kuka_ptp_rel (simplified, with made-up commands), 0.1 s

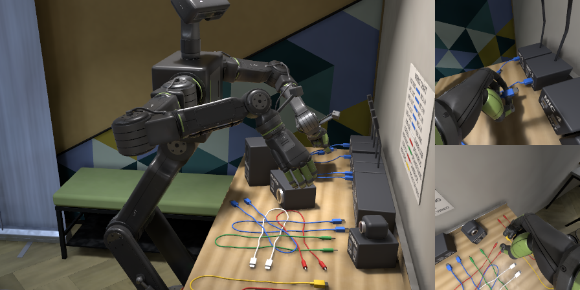R joints 93 96 -82 126 -108 71 -82, 417 -394 290, 29 46 -84, 60 -77 -22, 19, tips 15 30 125, 21 64 125, 4 64 125, -12 65 122, -27 67 109. L joints 75 49 -106 106 -144 100 -10, 488 345 76, 44 11 -89, 10 -99 -8, 4, tips 18 -33 107, 18 -59 109, 6 -45 63, -10 -43 56, -22 -42 51. Torso joints 460. Base. Camera 440 -1563 794, -20 92 -35, 98 21 0

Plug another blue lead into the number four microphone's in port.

R: GRIP(19.8)
L: PTP_REL {A1 -1.20, A2 -1.16, A3 -0.05, A4 -1.64, A5 -0.13, A6 -1.91, A7 -0.13}
L: GRIP(0.0)
L: SET_ring({ring_x 0.1, ring_y -0.4, ring_z -1.0})
